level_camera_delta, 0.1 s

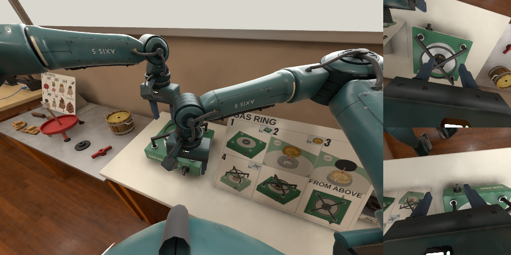R -8 354 228, 0 100 1, -97 0 23, 78. L -94 264 370, 1 100 0, -93 0 36, 59. Base. Head -5 40. Camera 499, 0 64 77, 100 0 0

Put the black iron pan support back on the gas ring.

done
